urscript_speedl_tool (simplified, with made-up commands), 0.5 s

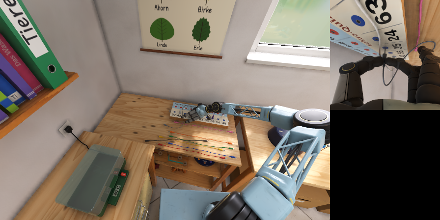R 231 855 806, -54 69 48, -63 4 -77, 4, tips 0 -16 159, 30 95 176, 0 11 161, -30 107 171. Base. Camera 932, 0 72 70, 100 0 0

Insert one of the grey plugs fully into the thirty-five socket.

speedl(in_tool([0.008, 0.001, 0.009, 0.00, 0.00, 0.00]), a=5)
rq_move(255)
set_thumb([0.000, 0.000, 0.000])
set_index([0.000, 0.000, 0.000])
set_middle([0.000, 0.000, 0.000])
set_ring([0.000, 0.000, 0.000])
set_base([0.000, 0.000, 0.000])
